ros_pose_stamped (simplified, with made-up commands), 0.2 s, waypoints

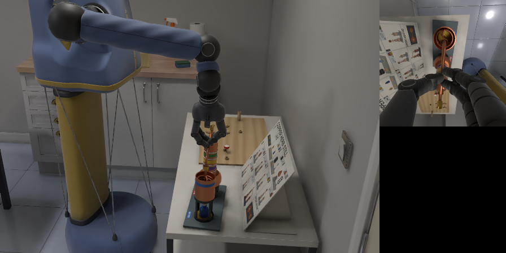R 737 -548 296, -5 28 -96, -99 -17 0, 0, tips 0 -8 175, 15 8 177, -15 6 177. Base. Camera 1086 -1845 994, -28 86 -43, 95 32 2
pose: {position: {x: 0.7367, y: -0.5481, z: 0.2963}, orientation: {x: -0.757, y: 0.638, z: 0.109, w: 0.092}}
gripper: {position: 0.0000}
thumb: {thumb_x: 0.0000, thumb_y: -0.0085, thumb_z: 0.1749}
index: {index_x: 0.0152, index_y: 0.0078, index_z: 0.1766}
middle: {middle_x: -0.0152, middle_y: 0.0060, middle_z: 0.1771}
base: {forward: 0.0000, left: 0.0000, turn_left: 0.000}

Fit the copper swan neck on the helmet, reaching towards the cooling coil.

pose: {position: {x: 0.7363, y: -0.5483, z: 0.2984}, orientation: {x: -0.756, y: 0.638, z: 0.111, w: 0.090}}
thumb: {thumb_x: 0.0000, thumb_y: -0.0135, thumb_z: 0.1754}
index: {index_x: 0.0152, index_y: 0.0123, index_z: 0.1771}
middle: {middle_x: -0.0152, middle_y: 0.0110, middle_z: 0.1776}
base: {forward: -0.0002, left: 0.0008, turn_left: 0.001}
